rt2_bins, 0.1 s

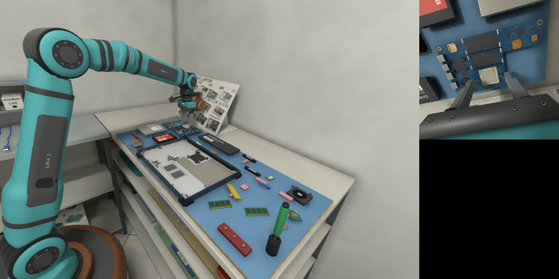R 723 338 53, 0 0 -100, -19 98 0, 67. Camera 328 -593 431, 46 78 -43, 87 -49 5

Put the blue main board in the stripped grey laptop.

0 128 128 125 128 128 128 100
